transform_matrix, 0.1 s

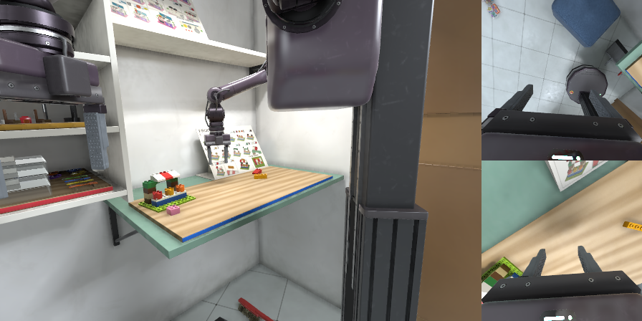R 399 -443 124, 0 0 -100, -87 -49 0, 62. L 347 350 259, 0 0 -100, 0 -100 0, 110. Base. Camera 100 560 308, 19 -97 -17, -98 -19 -4
right matrix: 0.491 -0.871 0.001 0.399 -0.871 -0.491 0.005 -0.443 -0.003 -0.003 -1.000 0.124; gripper: 0.062
left matrix: 1.000 0.000 -0.002 0.347 0.000 -1.000 -0.001 0.350 -0.002 0.001 -1.000 0.259; gripper: 0.110
base: 0.000 0.000 0.000

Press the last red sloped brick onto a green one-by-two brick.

right matrix: 0.180 -0.984 0.002 0.381 -0.984 -0.179 0.004 -0.472 -0.004 -0.003 -1.000 0.118
left matrix: 1.000 0.000 -0.002 0.347 0.000 -1.000 -0.002 0.350 -0.002 0.002 -1.000 0.259
